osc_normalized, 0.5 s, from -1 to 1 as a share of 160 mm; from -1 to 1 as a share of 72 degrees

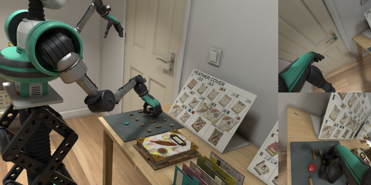R 565 -142 2, -1 2 -100, 62 -78 -2, 12, tips 17 28 106, 17 66 107, 6 43 74, -10 40 66, -22 39 59. L 537 259 382, 0 0 -100, -100 0 0, 96, tips 15 12 123, 21 -106 124, 4 -106 125, -13 -107 122, -28 -104 102. Base. Camera -260 -1100 651, 56 74 -38, 81 -58 7

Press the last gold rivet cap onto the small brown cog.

[0.004, 0.000, -0.022, 0.000, 0.000, 0.000, 0.81, -0.001, 0.006, 0.011, -0.002, 0.005, 0.013, 0.000, 0.000, 0.000, 0.000, 0.000, 0.000, 0.001, 0.003, 0.008, 0.000, 0.000, 0.000, 0.000, 0.000, 0.000, -1.00, 0.000, 0.000, 0.000, 0.000, 0.000, 0.000, 0.000, 0.000, 0.000, 0.000, 0.000, 0.000, 0.000, 0.000, 0.000, 0.000, 0.000, 0.000]
